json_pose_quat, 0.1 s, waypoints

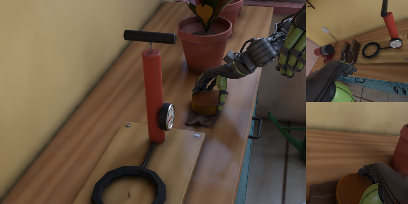R 448 -291 26, 39 9 -92, 28 -96 3, 84, tips 15 -2 125, 21 96 125, 4 98 125, -12 91 122, -27 92 108. L 412 52 320, 0 0 -100, -100 0 0, 96, tips 15 12 123, 21 -106 124, 4 -106 125, -13 -107 122, -28 -104 102. Camera 910 589 700, -26 -79 -56, -93 35 -6
{"right": {"position": [0.448, -0.291, 0.026], "rotation": [0.015, -0.969, -0.144, -0.202], "gripper": 0.084, "thumb": [0.015, -0.002, 0.125], "index": [0.021, 0.096, 0.125], "middle": [0.004, 0.098, 0.125], "ring": [-0.012, 0.091, 0.122], "little": [-0.027, 0.092, 0.108]}, "left": {"position": [0.412, 0.052, 0.320], "rotation": [0.000, -0.707, 0.707, 0.001], "gripper": 0.096, "thumb": [0.015, 0.012, 0.123], "index": [0.021, -0.106, 0.124], "middle": [0.004, -0.106, 0.125], "ring": [-0.013, -0.107, 0.122], "little": [-0.028, -0.104, 0.102]}}

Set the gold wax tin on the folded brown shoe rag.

{"right": {"position": [0.448, -0.292, 0.025], "rotation": [0.011, -0.969, -0.138, -0.205], "gripper": 0.069, "thumb": [0.016, 0.030, 0.125], "index": [0.020, 0.077, 0.126], "middle": [0.004, 0.087, 0.125], "ring": [-0.012, 0.088, 0.122], "little": [-0.028, 0.093, 0.108]}, "left": {"position": [0.411, 0.051, 0.320]}}
